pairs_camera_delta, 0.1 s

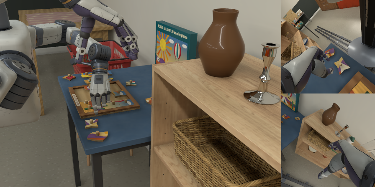R -79 -86 679, 0 91 42, 93 -15 34, 96, tips 15 -12 123, 21 106 124, 4 106 125, -13 107 122, -28 104 102. L -171 61 1185, -1 90 43, -7 -43 90, 14, tips 15 -26 124, 15 -68 125, 6 -43 74, -10 -40 66, -22 -39 59. Camera 624, 0 -91 -42

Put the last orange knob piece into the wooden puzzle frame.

R: position x=+0 y=+0 z=+0 rotation rx=+0.1 ry=+0.0 rz=+0.0 thumb thumb_x=+0 thumb_y=+0 thumb_z=+0 index index_x=+0 index_y=+0 index_z=+0 ring ring_x=+0 ring_y=+0 ring_z=+0 | L: position x=+6 y=+35 z=-49 rotation rx=-0.4 ry=-10.9 rz=-5.7 grip=+1 thumb thumb_x=+0 thumb_y=+0 thumb_z=+0 index index_x=-1 index_y=+0 index_z=+0 middle middle_x=+0 middle_y=+0 middle_z=+0 ring ring_x=+0 ring_y=+0 ring_z=+0 little little_x=+0 little_y=+0 little_z=+0
